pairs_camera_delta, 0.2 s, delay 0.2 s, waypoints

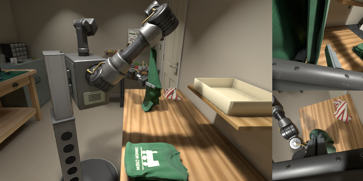R 124 -313 1060, -2 50 87, 100 2 2, 3. L 137 -34 1095, 83 46 -32, -48 29 -83, 40. Base. Camera 566, 2 -94 -34

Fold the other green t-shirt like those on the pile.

R: position x=+0 y=+0 z=-1 rotation rx=+0.5 ry=+0.0 rz=+0.0 grip=-3 | L: position x=-6 y=-5 z=+2
